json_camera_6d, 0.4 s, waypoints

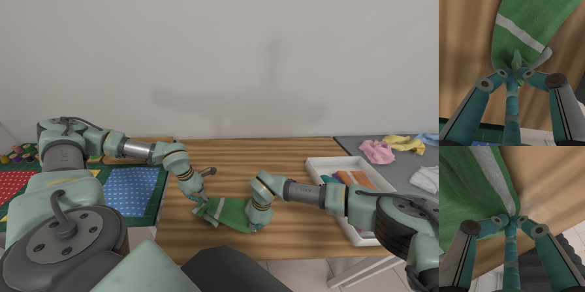R 136 304 623, 1 79 61, 36 57 -74, 0, tips 0 -14 147, 5 2 149, -5 0 148. L -72 208 654, 28 74 62, 70 29 -66, 2, tips 0 17 147, 5 0 148, -4 -2 149. Base. Head 37 39. Camera 1440, 0 -77 -63
{"right": {"position": [0.136, 0.304, 0.623], "rotation": [0.931, -0.234, 0.279, 0.364, 0.567, -0.739], "gripper": 0.000, "thumb": [0.000, -0.014, 0.147], "index": [0.005, 0.002, 0.149], "middle": [-0.005, 0.000, 0.148]}, "left": {"position": [-0.072, 0.208, 0.654], "rotation": [0.662, -0.610, 0.435, 0.697, 0.288, -0.657], "gripper": 0.002, "thumb": [0.000, 0.017, 0.147], "index": [0.005, 0.000, 0.148], "middle": [-0.004, -0.002, 0.149]}, "base": [0.000, 0.000, 0.000], "head": [0.650, 0.682]}

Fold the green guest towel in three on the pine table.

{"right": {"position": [0.139, 0.282, 0.607], "rotation": [0.931, -0.229, 0.284, 0.365, 0.591, -0.720], "gripper": 0.020, "thumb": [0.000, 0.004, 0.137], "index": [-0.022, -0.013, 0.128], "middle": [0.022, -0.012, 0.128]}, "left": {"position": [-0.072, 0.208, 0.654], "rotation": [0.662, -0.610, 0.435, 0.697, 0.288, -0.657], "gripper": 0.019, "thumb": [0.000, -0.001, 0.138], "index": [-0.022, 0.013, 0.128], "middle": [0.022, 0.013, 0.128]}, "base": [0.000, 0.000, 0.000], "head": [0.649, 0.682]}
